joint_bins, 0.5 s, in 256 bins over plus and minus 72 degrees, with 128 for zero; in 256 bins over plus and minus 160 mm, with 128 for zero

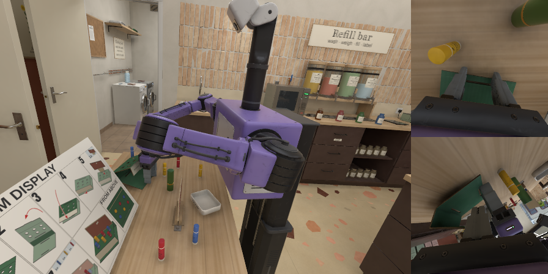R joints 80 89 82 115 -24 -66 -43, 409 -250 78, 5 80 -60, -89 31 32, 2. L joints 98 -15 67 74 84 82 -138, 391 -164 16, -2 0 -100, 31 95 0, 49. Torso joints 775. Base. Camera 308 599 512, -18 -92 -36, -98 16 9

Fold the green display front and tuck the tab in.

123 137 119 145 94 160 112 0 128 128 128 129 128 128 129 133 128 128 128 128
